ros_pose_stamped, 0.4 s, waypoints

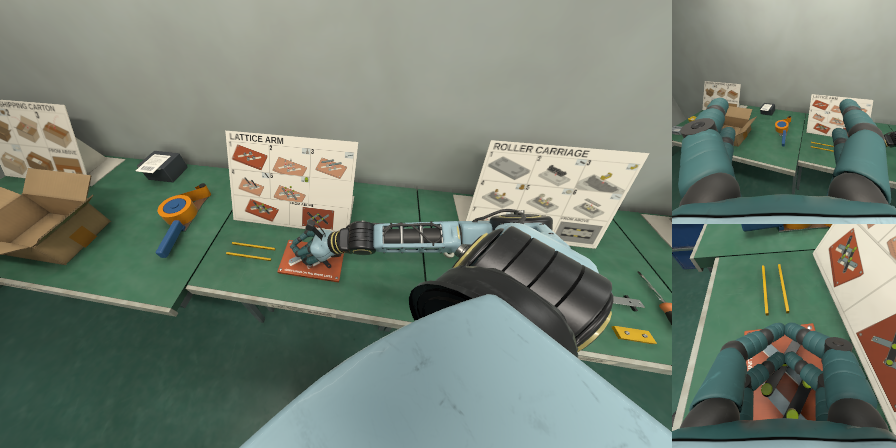R 461 -185 63, 68 47 -56, 57 -82 1, 0, tips 19 -5 130, 19 8 130, -19 7 130, -19 -6 129. L 374 376 541, 84 -55 -7, -55 -84 -1, 112, tips 19 66 131, 19 -66 131, -19 -66 131, -19 66 131. Base. Head -38 51. Camera 108 -46 629, 49 -39 -78, -62 -78 0
right_pose: {position: {x: 0.4611, y: -0.1849, z: 0.0634}, orientation: {x: -0.843, y: -0.268, z: -0.446, w: 0.138}}
right_gripper: {position: 0.0000}
right_thumb: {thumb_x: 0.0185, thumb_y: -0.0054, thumb_z: 0.1304}
right_index: {index_x: 0.0186, index_y: 0.0077, index_z: 0.1303}
right_middle: {middle_x: -0.0186, middle_y: 0.0075, middle_z: 0.1300}
right_ring: {ring_x: -0.0186, ring_y: -0.0059, ring_z: 0.1292}
left_pose: {position: {x: 0.3736, y: 0.3761, z: 0.5406}, orientation: {x: 0.699, y: -0.213, z: 0.655, w: 0.190}}
left_gripper: {position: 0.1117}
left_thumb: {thumb_x: 0.0186, thumb_y: 0.0661, thumb_z: 0.1310}
left_index: {index_x: 0.0186, index_y: -0.0662, index_z: 0.1310}
left_middle: {middle_x: -0.0186, middle_y: -0.0662, middle_z: 0.1310}
left_ring: {ring_x: -0.0186, ring_y: 0.0662, ring_z: 0.1310}
base: {forward: 0.0000, left: 0.0000, turn_left: 0.000}
head: {pan: -0.670, tilt: 0.892}

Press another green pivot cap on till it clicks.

right_pose: {position: {x: 0.4483, y: -0.1877, z: 0.0765}, orientation: {x: -0.845, y: -0.266, z: -0.442, w: 0.139}}
right_thumb: {thumb_x: 0.0185, thumb_y: -0.0026, thumb_z: 0.1296}
right_index: {index_x: 0.0186, index_y: 0.0038, index_z: 0.1288}
right_middle: {middle_x: -0.0186, middle_y: 0.0052, middle_z: 0.1287}
right_ring: {ring_x: -0.0186, ring_y: -0.0040, ring_z: 0.1288}
left_pose: {position: {x: 0.3777, y: 0.3752, z: 0.5397}, orientation: {x: 0.700, y: -0.213, z: 0.655, w: 0.190}}
base: {forward: -0.0001, left: 0.0000, turn_left: 0.001}
